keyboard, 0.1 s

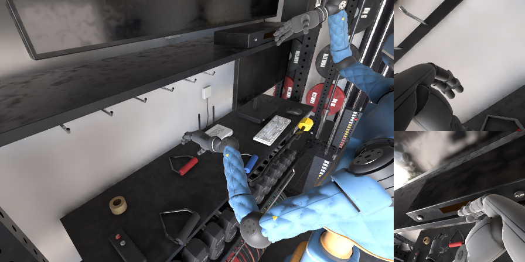R 377 128 909, -57 44 -69, -68 22 70, 96, tips 17 -13 122, 29 106 124, 6 107 125, -18 107 121. L -37 564 753, -44 82 37, 63 57 -52, 64, tips 17 -7 124, 27 -87 125, 6 -88 124, -16 -87 121. Camera 722, -2 54 84, 100 4 0

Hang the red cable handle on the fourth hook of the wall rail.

L> a8 f14 w7 k2 l3
